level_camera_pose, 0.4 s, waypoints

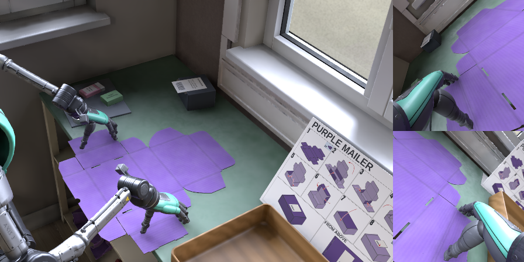R -46 1123 989, -5 100 -4, 83 6 55, 96, tips 15 -12 123, 21 106 124, 4 106 125, -13 107 122, -28 104 102. L -276 1120 1335, -5 100 -4, -83 -7 -56, 96, tips 15 12 123, 21 -106 124, 4 -107 125, -13 -107 122, -28 -104 102. Base. Camera 1141, 3 62 78, 100 -5 0
R489781497495600496583506555096t500500500i500500500m500500500r500500500l500500500 L431780584495600496417493444096t500500500i500500500m500500500r500500500l500500500 B500500500

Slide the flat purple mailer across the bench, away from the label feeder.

R495763505493600498586507551096i500499500 L436771573496600497416495446096m500501500
